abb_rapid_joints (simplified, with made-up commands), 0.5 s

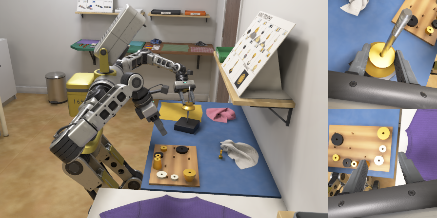R joints 123 103 -80 135 -76 97 23, 298 -358 254, 49 10 -87, 21 -98 0, 55. L joints 97 65 -99 114 -60 43 -38, 445 129 154, 22 -73 -64, -96 -29 0, 43. Torso joints 317. Base. Camera 284 -1310 751, 2 91 -41, 100 -1 2
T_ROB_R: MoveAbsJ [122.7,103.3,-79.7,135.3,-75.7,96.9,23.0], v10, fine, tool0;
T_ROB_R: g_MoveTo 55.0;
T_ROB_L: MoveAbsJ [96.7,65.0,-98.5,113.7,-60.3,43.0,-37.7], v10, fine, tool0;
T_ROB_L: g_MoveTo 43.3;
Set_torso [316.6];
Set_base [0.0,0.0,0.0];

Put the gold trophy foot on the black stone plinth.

T_ROB_L: MoveAbsJ [95.1,65.1,-99.0,113.8,-61.0,41.5,-38.6], v30, fine, tool0;
T_ROB_L: g_MoveTo 36.8;
